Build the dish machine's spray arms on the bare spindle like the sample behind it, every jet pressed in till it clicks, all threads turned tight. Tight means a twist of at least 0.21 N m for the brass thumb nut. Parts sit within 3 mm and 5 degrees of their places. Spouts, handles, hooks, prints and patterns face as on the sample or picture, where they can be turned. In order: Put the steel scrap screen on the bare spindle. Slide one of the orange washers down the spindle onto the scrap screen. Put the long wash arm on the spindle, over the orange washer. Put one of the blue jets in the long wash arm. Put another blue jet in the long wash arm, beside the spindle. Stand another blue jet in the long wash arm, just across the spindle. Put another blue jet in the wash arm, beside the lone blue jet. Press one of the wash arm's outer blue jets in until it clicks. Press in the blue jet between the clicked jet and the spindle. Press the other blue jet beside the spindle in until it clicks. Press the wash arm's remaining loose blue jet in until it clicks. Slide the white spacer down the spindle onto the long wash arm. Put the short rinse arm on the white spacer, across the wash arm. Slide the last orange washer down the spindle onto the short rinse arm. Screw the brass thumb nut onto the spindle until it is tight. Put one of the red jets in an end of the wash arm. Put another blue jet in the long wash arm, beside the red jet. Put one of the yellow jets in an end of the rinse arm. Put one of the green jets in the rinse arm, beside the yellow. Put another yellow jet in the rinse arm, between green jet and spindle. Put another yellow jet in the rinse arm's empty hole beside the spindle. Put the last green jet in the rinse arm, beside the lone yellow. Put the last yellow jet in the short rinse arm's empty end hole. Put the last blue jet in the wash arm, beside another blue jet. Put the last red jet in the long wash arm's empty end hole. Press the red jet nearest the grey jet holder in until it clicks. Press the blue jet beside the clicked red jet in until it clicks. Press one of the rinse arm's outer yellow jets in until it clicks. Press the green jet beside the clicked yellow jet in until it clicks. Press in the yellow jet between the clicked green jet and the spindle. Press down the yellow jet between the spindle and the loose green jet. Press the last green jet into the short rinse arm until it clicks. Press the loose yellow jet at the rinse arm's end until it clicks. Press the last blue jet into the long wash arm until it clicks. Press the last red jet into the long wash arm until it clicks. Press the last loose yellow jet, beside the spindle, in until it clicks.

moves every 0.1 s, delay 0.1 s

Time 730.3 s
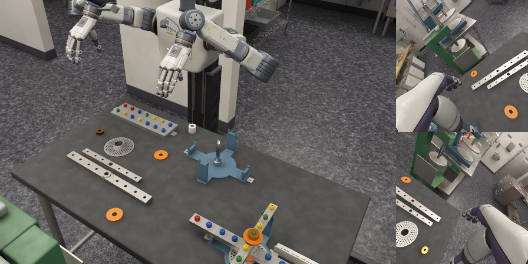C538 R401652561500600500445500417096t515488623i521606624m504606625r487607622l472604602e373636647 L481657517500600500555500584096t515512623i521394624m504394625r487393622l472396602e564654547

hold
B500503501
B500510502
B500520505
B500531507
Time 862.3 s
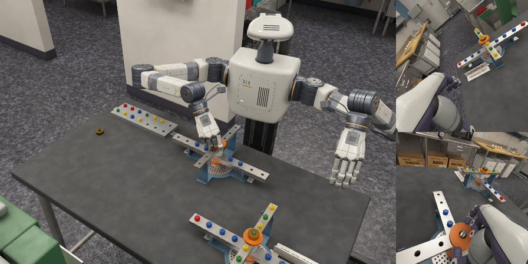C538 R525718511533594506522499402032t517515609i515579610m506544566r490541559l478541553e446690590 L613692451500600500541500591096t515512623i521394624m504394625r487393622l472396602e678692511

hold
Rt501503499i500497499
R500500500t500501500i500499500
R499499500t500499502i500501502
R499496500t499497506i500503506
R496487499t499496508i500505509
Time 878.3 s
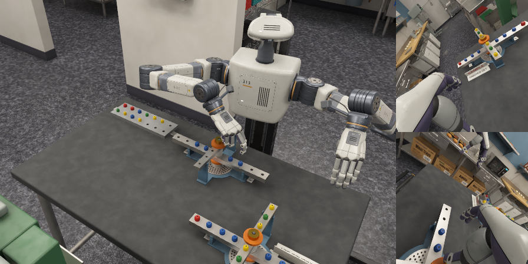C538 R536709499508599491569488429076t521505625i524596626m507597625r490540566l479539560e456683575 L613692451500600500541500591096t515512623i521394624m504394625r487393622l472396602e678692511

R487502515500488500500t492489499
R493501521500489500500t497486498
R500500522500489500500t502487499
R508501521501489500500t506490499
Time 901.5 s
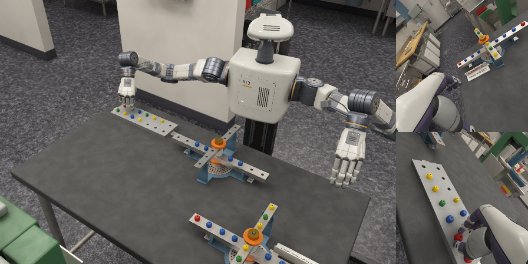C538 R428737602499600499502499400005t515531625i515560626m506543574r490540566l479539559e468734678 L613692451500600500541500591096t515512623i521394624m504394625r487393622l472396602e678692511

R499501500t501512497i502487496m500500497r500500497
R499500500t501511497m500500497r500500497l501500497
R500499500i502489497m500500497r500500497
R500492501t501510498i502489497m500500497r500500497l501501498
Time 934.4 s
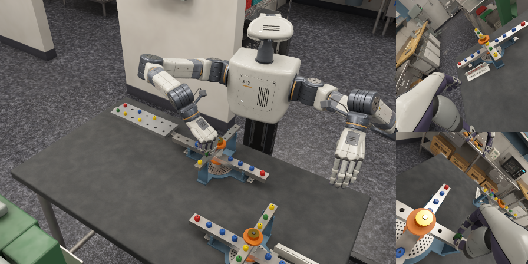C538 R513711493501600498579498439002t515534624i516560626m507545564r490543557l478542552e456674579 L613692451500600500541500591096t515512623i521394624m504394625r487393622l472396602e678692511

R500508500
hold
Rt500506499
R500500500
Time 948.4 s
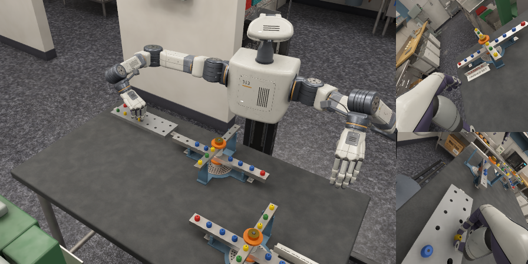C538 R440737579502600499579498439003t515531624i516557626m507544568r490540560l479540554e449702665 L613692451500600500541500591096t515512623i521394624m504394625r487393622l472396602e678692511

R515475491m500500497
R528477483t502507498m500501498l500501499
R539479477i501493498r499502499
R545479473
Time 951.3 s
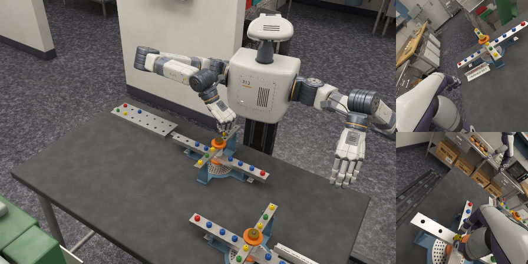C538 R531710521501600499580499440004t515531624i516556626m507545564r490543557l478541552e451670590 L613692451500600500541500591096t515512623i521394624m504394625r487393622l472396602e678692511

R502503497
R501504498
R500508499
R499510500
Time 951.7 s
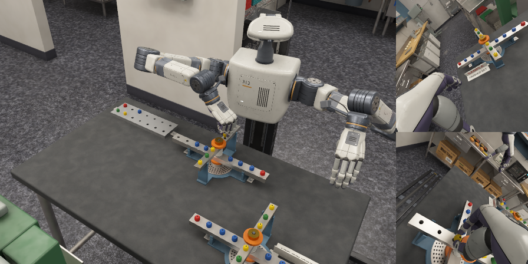C538 R532711520501600499580499440004t515531624i516556626m507545564r490543557l478541552e452670589 L613692451500600500541500591096t515512623i521394624m504394625r487393622l472396602e678692511

hold
R500503500
hold
hold
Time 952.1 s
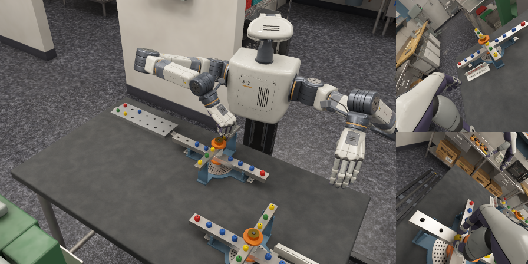C538 R532714520501600499580499440004t516531624i516556626m507545564r490543557l478541552e451671589 L613692451500600500541500591096t515512623i521394624m504394625r487393622l472396602e678692511

Rt500504499i501496499
R500499500t500501500i500501500
R500498500t500498500i500502500
R499495500t500496500i499504500
R497486502500501500500t500491500i499512499m500500502r500500502l500500502
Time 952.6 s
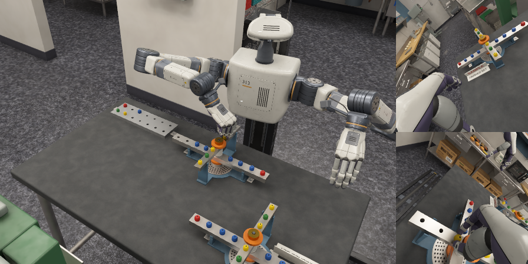C538 R532713520501600499580499440006t515530624i516558626m507545564r490543557l478541552e451671589 L613692451500600500541500591096t515512623i521394624m504394625r487393622l472396602e678692511

R492479505t500493500i499511499m500498504r500498503l501498503e498491510
R477480514500503500500t500498500i500507500m500499503r501497504l501497503e489496526
R460487524500504500500t500502500i500502500m500498505r500499503l500499503e481505541
R448496532500505500500m499500506r500500502l500500502e475516553
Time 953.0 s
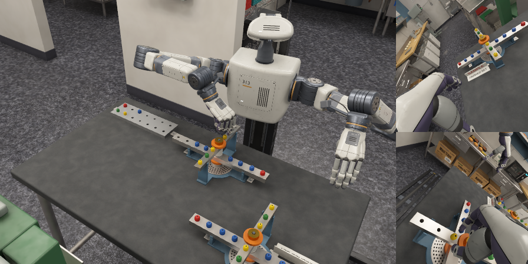C538 R529707522501600499579499439018t515523624i515569625m507543567r490541560l479539555e450669593 L613692451500600500541500591096t515512623i521394624m504394625r487393622l472396602e678692511

R445501533500505500500m499500506r500500502l500500502e477520556
R446505533500506500500r500500502l501499502e481524557
R447506532500506500500m500501502r500500502l501500502e486525557
R447507532501506500500r500500502e490525556
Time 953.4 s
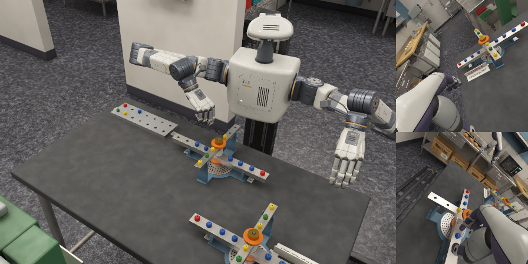C538 R509707534501600498574498433016t515525624i515569625m506543573r490540563l478539557e442676614 L612692451500600500541500591096t515512623i521394624m504394625r487393622l472396602e678692511

R446508532501505500500r500500502l500500501
R446509533501505500500r500500502l500500501
R447510532500505501500
R447510532500506501500
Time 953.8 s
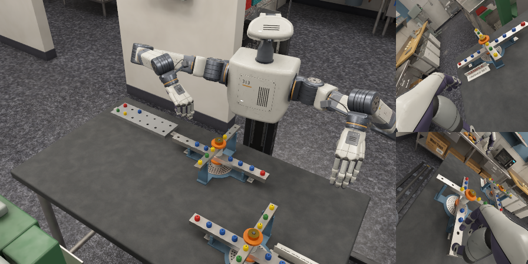C538 R489710547501600498569498428016t515525624i515569625m506543574r490540565l479539559e440686635 L613692451500600500541500591096t515512623i521394624m504394625r487393622l472396602e678692511

R447511532501506501500
R446511532501506500500
R446511531500505500500
R447512531500505500500
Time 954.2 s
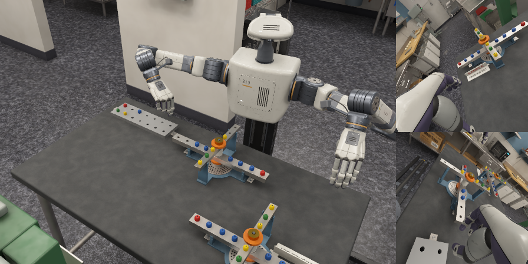C538 R470714560501600498563498423016t515525624i515569625m506543574r490541566l479539559e443695653 L613692451500600500541500591096t515512623i521394624m504394625r487393622l472396602e678692511

R447512532500505501500e513517528
R448513532501506501500e512516524
R447513532501506501500e511515521
R447514531501506500500e510510518
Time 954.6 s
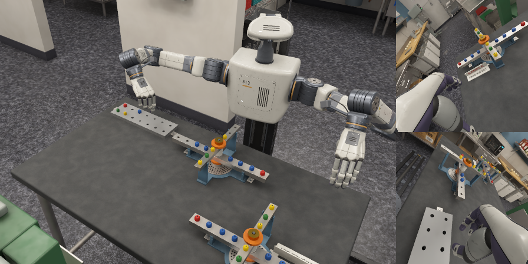C538 R450718573501600498558498418016t515525624i515569625m506543574r490541566l479539559e449702665 L613692451500600500541500591096t515512623i521394624m504394625r487393622l472396602e678692511

R447515531500505500500e508509513
R448515531500505500500e507507511
R447516532500505501500e506506509
R449518531501505501500e503504504
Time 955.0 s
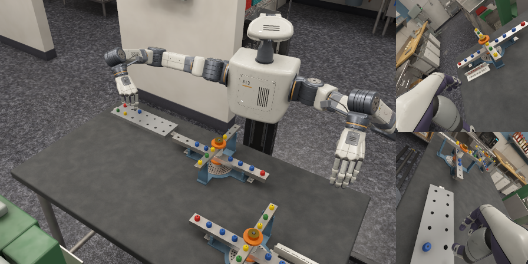C538 R430724585501600498552497414016t515525624i515569625m506544574r490541566l479539559e452706670 L613692451500600500541500591096t515512623i521394624m504394625r487393622l472396602e678692511

R451520529501505501500e502501503
R464522521500504501500e501500502
R478523512500503501500e502501503
R492516505
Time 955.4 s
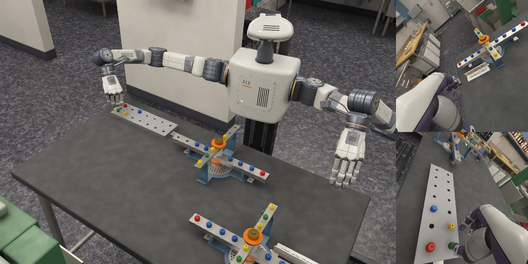C538 R413731597501600498546498411016t515525624i515569625m506544574r490541566l479539559e453706672 L613692451500600500541500591096t515512623i521394624m504394625r487393622l472396602e678692511

hold
hold
hold
hold
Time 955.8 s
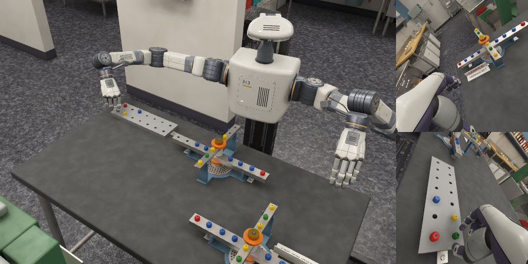C538 R411735598500600498545498411016t515525624i515569625m506544574r490541566l479539559e454707672 L613692451500600500541500591096t515512623i521394624m504394625r487393622l472396602e678692511

R502505499t500504500i500496500
R503509499500500499500
R503508499t500504500i500496500
R501504500t500504500i500496500
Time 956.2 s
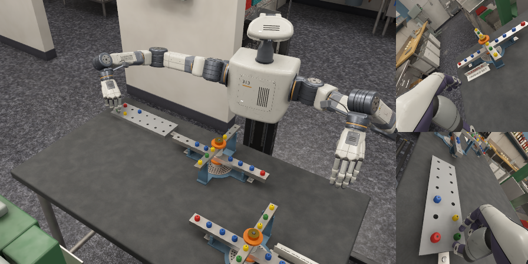C538 R411737598500600498545498411011t515528624i516566625m506544574r490541566l479539559e454707673 L613692451500600500541500591096t515512623i521394624m504394625r487393622l472396602e678692511

Ri500496500
Rt500504500i500496500
R500502500t500505500i500495500
Rt500505500i500495500
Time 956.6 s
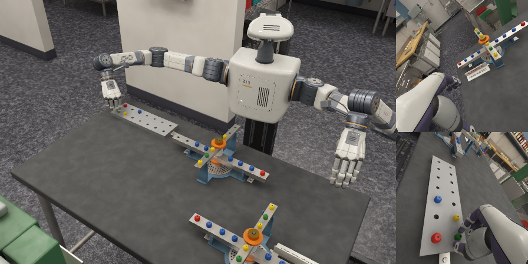C538 R412737598500600498545498411007t515530625i516562625m506544574r490541566l479539559e454707673 L613692451500600500541500591096t515512623i521394624m504394625r487393622l472396602e678692511

Rt500505500i501495500
Rt500502499i500498499
Rt501507498i501494498m500500499r500500499l500500499
R499502500t501511496i501490496m500500497r500500497l501500497
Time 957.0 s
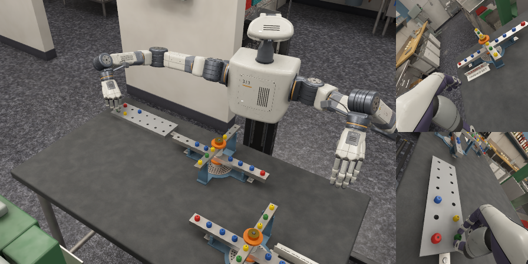C538 R412737598500600498545498411004t515532625i516559626m506544574r490541566l479539559e454707673 L613692451500600500541500591096t515512623i521394624m504394625r487393622l472396602e678692511

R499500500
R500499500t501510497i501492497m500500497r500500497
R500498500m500500497r500500497l501501497
R500492500t501509498i501493498m500500497
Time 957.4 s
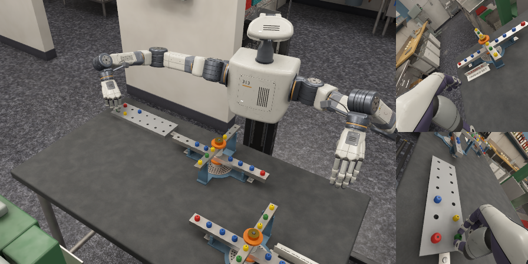C538 R412737598501600498545498411003t515533624i516558625m506544571r490540562l479539556e454707673 L613692451500600500541500591096t515512623i521394624m504394625r487393622l472396602e678692511

R500482500t501508498m500500497r500500497
R507475497500499500500m500500497r500501497l500500498
R518475491501498500500m500500497
R533478483501497500500i501493498m500500497l500501498
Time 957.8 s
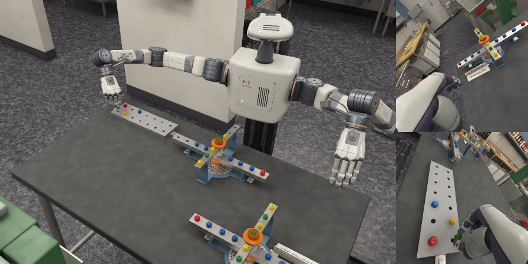C538 R413731597501600498546498411003t515533624i516558625m506544567r490541559l479540553e453707672 L613692451500600500541500591096t515512623i521394624m504394625r487393622l472396602e678692511

R545480476500496500500
R553482473500495500500m500500498r499501499l500501499
R555484472500494500500e497500495
R556485472500494499500e494499490
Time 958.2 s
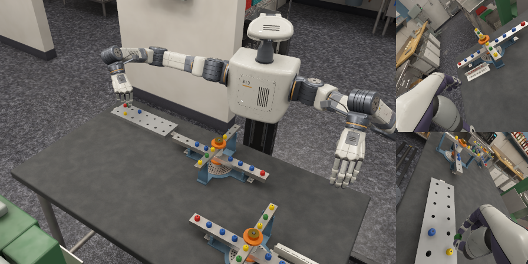C538 R429723588500600499550499414003t515533624i516558625m506544565r490542557l479541552e453706672 L613692451500600500541500591096t515512623i521394624m504394625r487393622l472396602e678692511

R555486472499494499500
R556487472500494499500
R556487472500494500500
R557487471500494500500
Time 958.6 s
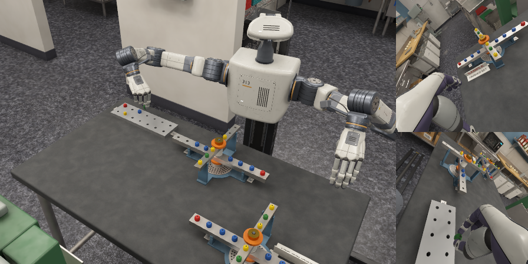C538 R450718577500600499557499418003t515533624i516558625m506544564r490542557l479541552e450704668 L613692451500600500541500591096t515512623i521394624m504394625r487393622l472396602e678692511

R556487471499494500500
R556488471499494499500t501507498
R556489472500495499500
R556490472500495499500
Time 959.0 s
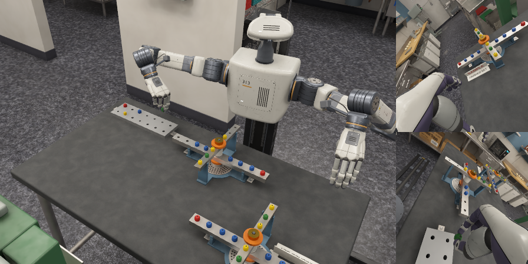C538 R471713565500600499563499423003t515533624i516558625m506544564r490542557l479541552e445698658 L613692451500600500541500591096t515512623i521394624m504394625r487393622l472396602e678692511

R556490472500494500500
R557490471499494499500e493472452
R556491471499494499500e496470451
R556491471499495499500e500468449
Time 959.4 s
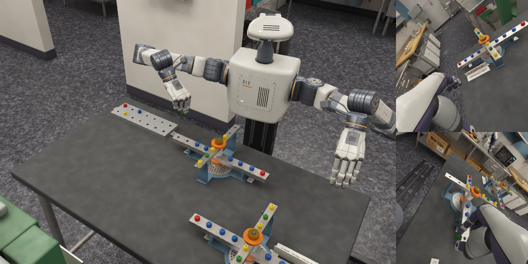C538 R492710554501600499569499427003t515533624i516558625m506544564r490542557l479541552e441690642 L613692451500600500541500591096t515512623i521394624m504394625r487393622l472396602e678692511

R556493472500494500500
R557493471500494500500
R556494471500494500500
R557496471499495499500e518473442
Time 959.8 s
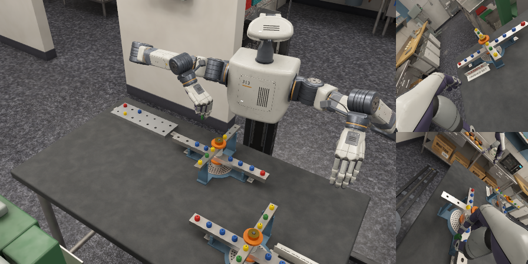C538 R513707542500600499574499433003t515533624i516558625m506544564r490542557l479541552e441678621 L613692451500600500541500591096t515512623i521394624m504394625r487393622l472396602e678692511

R557499471499495500500e523474442
R550505475499495500500e523480450
R538513480500496500500e518491461
R523515488e511498476
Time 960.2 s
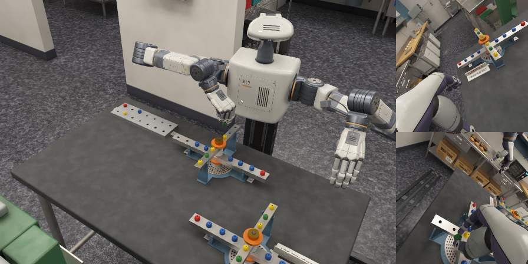C538 R533707532500600499579500438003t515533624i516558625m506544564r490542557l479541552e448668599 L613692451500600500541500591096t515512623i521394624m504394625r487393622l472396602e678692511

R510510495500499499500e504501490
hold
hold
R499500500499500500500
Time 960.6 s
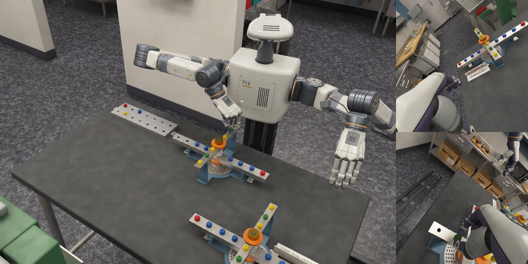C538 R537710529501600499580499439003t515533624i516558625m506544564r490542557l479541552e451668592 L612692451500600500541500591096t515512623i521394624m504394625r487393622l472396602e678692511

hold
hold
R500500498
R501501497
R501502497
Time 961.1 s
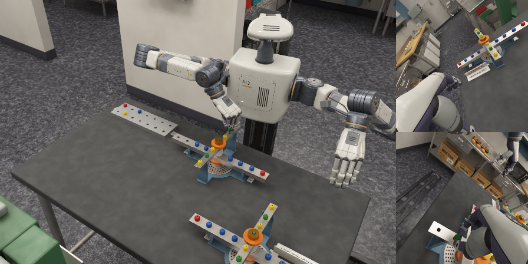C538 R537710529501600499580498439003t515533624i516558625m506544564r490542557l479541552e451668593 L613692451500600500541500591096t515512623i521394624m504394625r487393622l472396602e678692511

R501503499
R500506500
R500509500
R500508500
